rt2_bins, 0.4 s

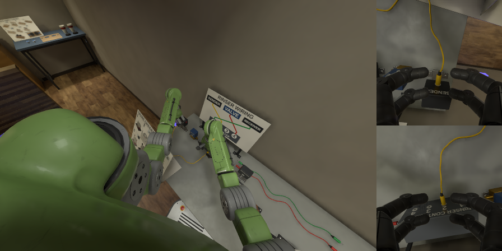R 467 111 126, 1 1 -100, 45 89 1, 31, tips 19 -23 131, 18 24 130, -18 24 131, -18 -24 131. L 552 397 149, 0 0 -100, 16 99 0, 31, tips 18 23 131, 18 -23 130, -18 -23 131, -18 24 131. Base. Camera 98 39 874, 52 30 -80, 50 -87 0

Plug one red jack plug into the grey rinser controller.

0 124 71 163 129 127 78 191 128 128 128 128 128 128 128 128 128 128 128 128 115 80 147 128 127 193 193 128 128 128 128 128 128 128 128 128 128 128 128 128 128 128
